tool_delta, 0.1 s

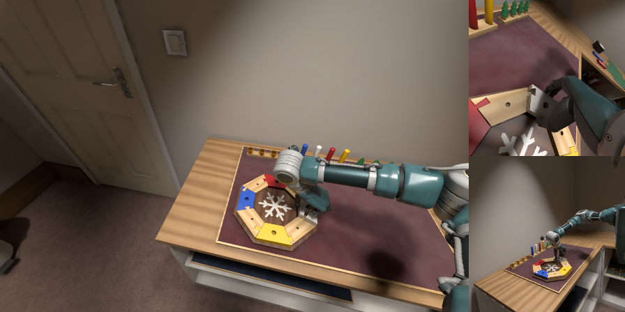R 246 550 321, 0 100 3, 97 1 -22, 48, tips 15 15 124, 24 78 126, 6 78 125, -11 43 56, -22 42 51. Base. Camera 610, 0 70 72, 100 0 0

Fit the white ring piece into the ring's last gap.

R498500501500495500486t503536490i499483497m500483495r500500500l501499501 B500500500
